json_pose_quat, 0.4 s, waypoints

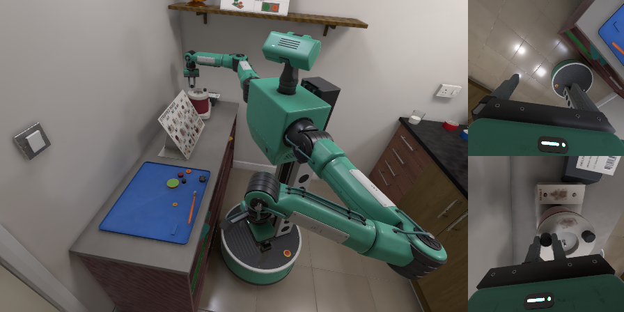R 252 -898 227, 0 -1 -100, -98 18 0, 23. L 389 447 314, 0 0 -100, 0 -100 0, 110. Base. Camera 598 732 900, -32 -71 -63, -93 36 7
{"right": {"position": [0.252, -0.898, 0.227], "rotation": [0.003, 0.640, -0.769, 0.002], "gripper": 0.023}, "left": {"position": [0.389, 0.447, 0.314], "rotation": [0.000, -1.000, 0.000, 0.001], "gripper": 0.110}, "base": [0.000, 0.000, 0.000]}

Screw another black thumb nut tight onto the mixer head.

{"right": {"position": [0.253, -0.896, 0.227], "gripper": 0.000}, "left": {"position": [0.390, 0.447, 0.314]}}
